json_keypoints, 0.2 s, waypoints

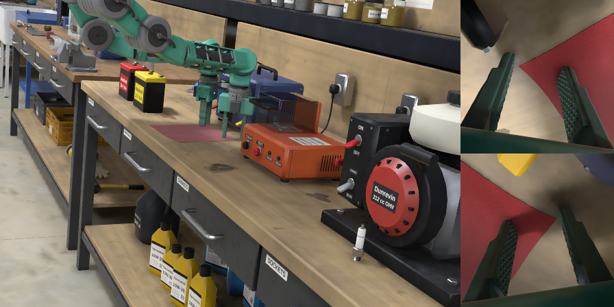R 527 -70 3, 0 1 -100, 83 -56 -1, 46. L 507 119 3, 0 -2 -100, -63 -78 1, 46. Base. Camera -396 -1895 486, 44 86 -25, 90 -42 12
{"right": {"points": [527.6, -70.4, 123.3, 500.2, -51.2, 3.4, 554.7, -88.0, 3.1]}, "left": {"points": [506.4, 120.5, 123.3, 486.0, 92.8, 3.6, 527.9, 144.3, 3.0]}, "base": [0.0, 0.0, 0.000]}

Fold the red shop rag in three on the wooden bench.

{"right": {"points": [519.4, -68.7, 114.1, 496.6, -53.7, -6.0, 542.8, -84.9, -5.8]}, "left": {"points": [499.1, 117.0, 114.1, 481.8, 95.1, -5.9, 517.4, 138.9, -5.8]}, "base": [-0.1, 0.1, 0.000]}
